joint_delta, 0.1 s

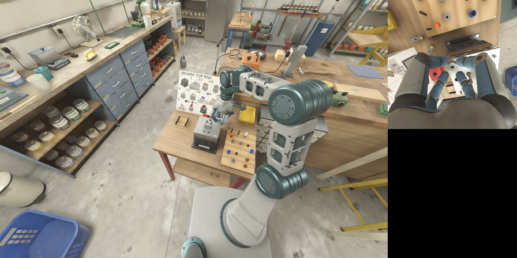R joints 35 -66 18 97 0 65 -81, 532 103 185, 0 0 -100, -37 93 0, 33, tips 0 -26 158, 25 0 157, 0 25 157, -25 0 157. Torso joints 581. Base. Camera 13 175 749, 60 10 -80, 16 -99 0

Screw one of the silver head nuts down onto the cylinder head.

R510488508496500496227501t500500500m500501500
